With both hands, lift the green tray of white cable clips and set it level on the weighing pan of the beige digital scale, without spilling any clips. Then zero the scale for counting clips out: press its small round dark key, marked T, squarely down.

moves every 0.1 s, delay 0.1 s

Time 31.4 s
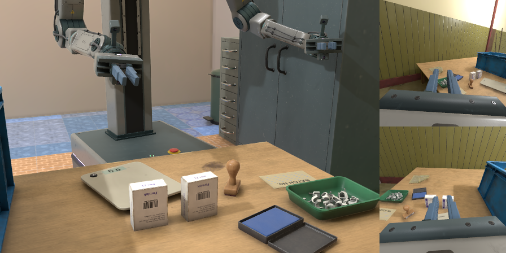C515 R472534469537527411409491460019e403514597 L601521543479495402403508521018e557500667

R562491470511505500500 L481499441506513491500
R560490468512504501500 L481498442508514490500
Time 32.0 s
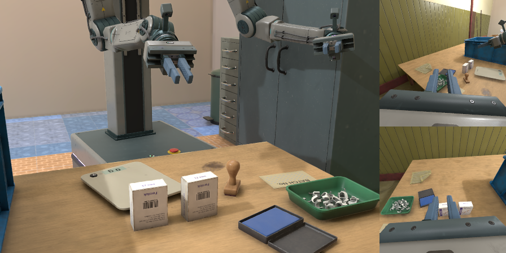C515 R499531453531545416407497464019e434512575 L592521516458511410412518543018e558503635

R554495458517500501500 L484499447513514489500
R557495462517499500500 L485500449513513489500
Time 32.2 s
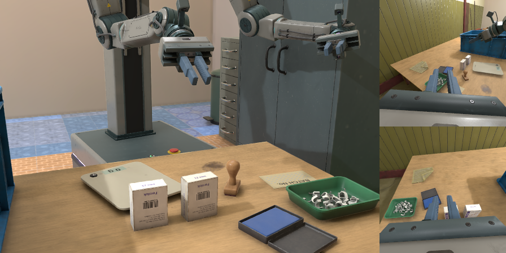C515 R508530445531553421407500464019e442508564 L590521507452520415417520551018e558501623

R561494470518498499500 L485500451513513489500
R565493478518498499500 L485500452513513489500
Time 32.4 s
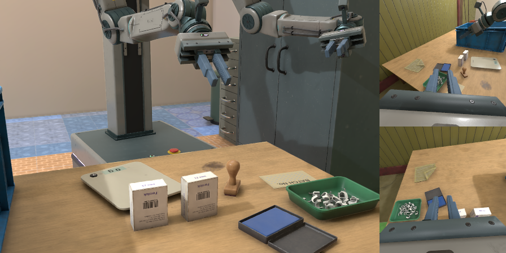C515 R518530439531560427407504464019e449503553 L588522498448529420422521559018e559498612

R568490486518497499500 L484499454513513489500
R569488493518497499500 L484498456514513489500
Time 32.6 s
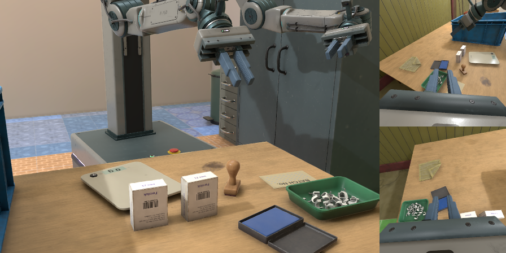C515 R530529436532567434407508463019e457496544 L585522490444538427428521566018e559493601

R564486499517497499500 L484497460514512489500
R558484503516498500500 L483495464513512489500
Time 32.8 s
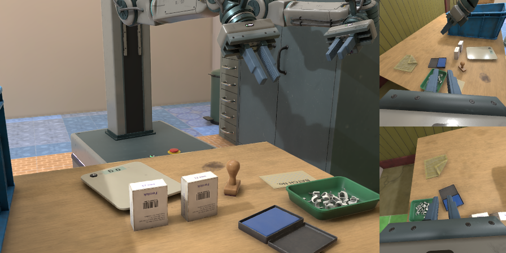C515 R541527435534574441408513463019e464487537 L583522483441547434435520573018e559487591

R545485505513498500500 L485494473510510491500
R532487504510499500500 L488494481508507493500
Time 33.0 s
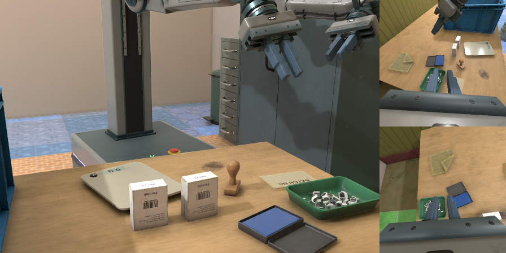C515 R550525436534578448408515463019e469478531 L580521478440555442441519578018e559481583

R517492504 L493496490505504496500
R508494503503500500500
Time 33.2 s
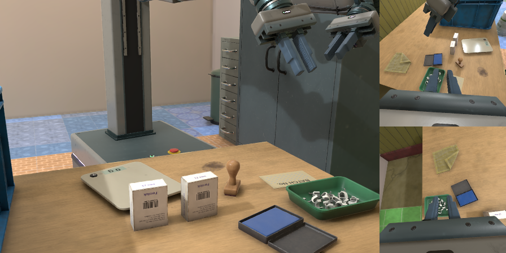C515 R554524436534581452408517463019e472473528 L579521475440559445444517581018e559478579

R502497502 L498498499501501499500
hold
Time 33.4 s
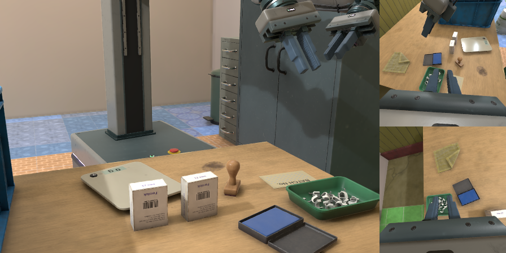C515 R555523437534581452408517464019e473473528 L578521475440559446444517581018e559477578

hold
hold
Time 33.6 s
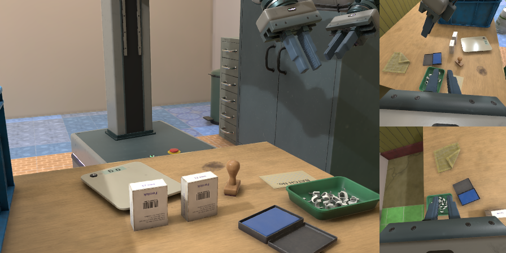C515 R555523436534581453408517464019e473472527 L578521475440560447444517581018e559477578

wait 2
R498497501 L498497501
hold
R498497501 L498497501
